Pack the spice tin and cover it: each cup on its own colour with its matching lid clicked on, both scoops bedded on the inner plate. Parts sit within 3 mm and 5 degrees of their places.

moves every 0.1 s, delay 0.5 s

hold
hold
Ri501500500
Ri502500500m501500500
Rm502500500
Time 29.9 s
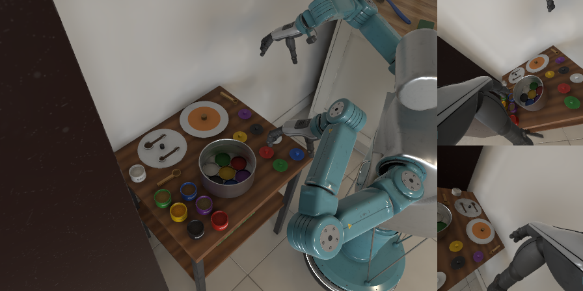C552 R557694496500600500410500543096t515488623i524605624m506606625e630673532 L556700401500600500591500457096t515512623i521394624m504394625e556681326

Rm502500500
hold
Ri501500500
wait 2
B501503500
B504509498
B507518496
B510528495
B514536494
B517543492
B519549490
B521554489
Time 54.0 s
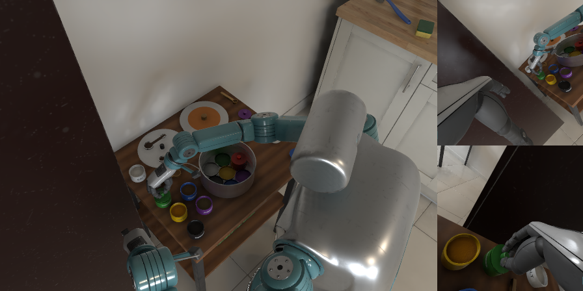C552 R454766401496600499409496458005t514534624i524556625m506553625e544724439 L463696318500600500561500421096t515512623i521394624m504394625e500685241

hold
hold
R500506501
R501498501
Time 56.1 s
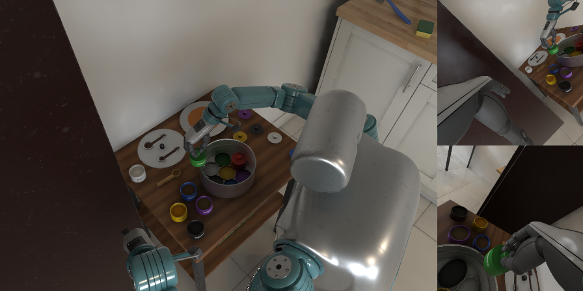C552 R491740431498600499409498458005t515535624i524557626m505553625e576717472 L463696318500600500561500421096t515512623i521394624m504394625e501684241

hold
R500500501
hold
hold
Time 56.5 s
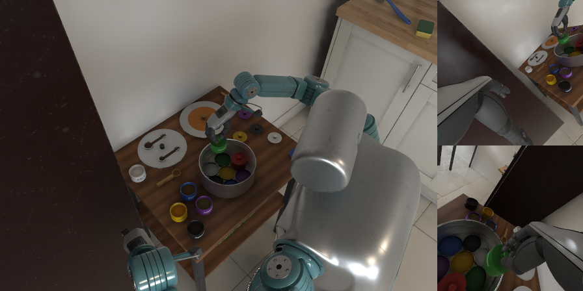C552 R506741443499600500409499458005t515535624i524557626m505553625e593717477 L463696318500600500561500421096t515512623i521394624m504394625e501684241

hold
R499516500498500501500
R499531500496500502500
R500539500
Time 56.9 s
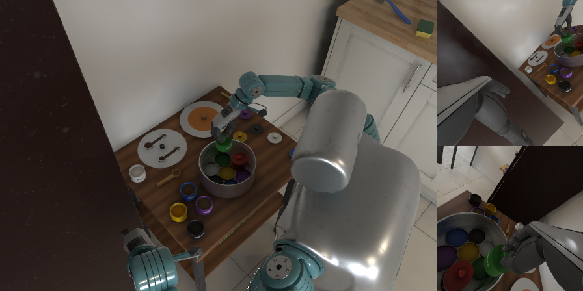C552 R508743445500600500409500458005t515535624i524557626m505553625e594717477 L463696318500600500561500421096t515512623i521394624m504394625e501684241

R500538500
R500531499
R500523500
R500517500
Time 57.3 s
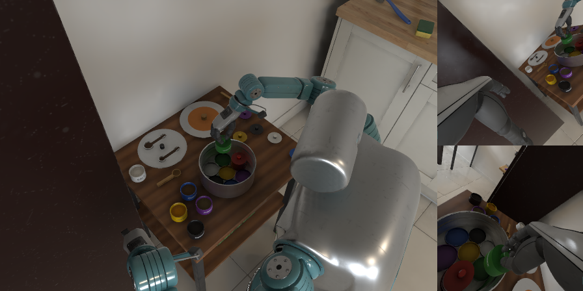C552 R508749445499600497409498458005t515535624i524557626m505553625e596720476 L463696318500600500561500421096t515512623i521394624m504394625e501684241

R500512500
R500507500
R500502500500500501500t500514496i498492497
hold
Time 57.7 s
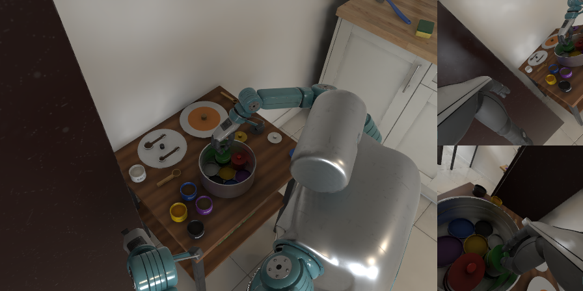C552 R508763445498600497409497458005t515535624i524557626m505553625e599725474 L463696318500600500561500421096t515512623i521394624m504394625e501684241

hold
R500501500t500511497i498494498m500495498
R500500500t500504499i499498499m500498499
Rt500499500i500501500m500501500
